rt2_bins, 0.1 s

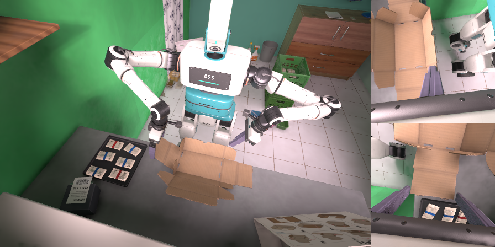R 439 -167 98, 1 -15 -99, 100 7 -1, 128. L 313 188 104, 6 -44 -89, -100 -9 -2, 0. Base. Camera 906 124 878, -63 -20 -75, -32 95 2

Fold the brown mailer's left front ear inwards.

0 128 127 132 129 129 128 0 120 131 124 131 130 127 254 128 128 128
